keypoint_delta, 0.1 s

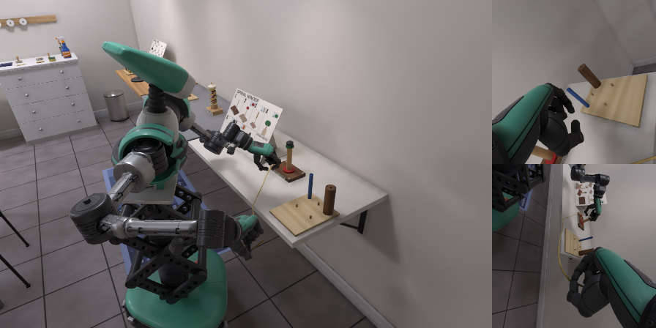R -11 590 558, 43 90 3, 2 -4 100, 0, tips 17 40 107, 19 52 108, 7 45 63, -10 43 56, -22 42 51. L 73 687 1080, 32 95 -2, -92 31 23, 5, tips 18 -32 107, 18 -61 108, 6 -43 74, -10 -40 66, -21 -39 59. Base. Camera 840, -2 52 86, 100 4 0

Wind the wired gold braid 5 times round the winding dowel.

R500500500t501512492i502489492m500500500r500500500l501499501 L500500500496501501505498499t500500500i500500501m500500499r500500500l500500500
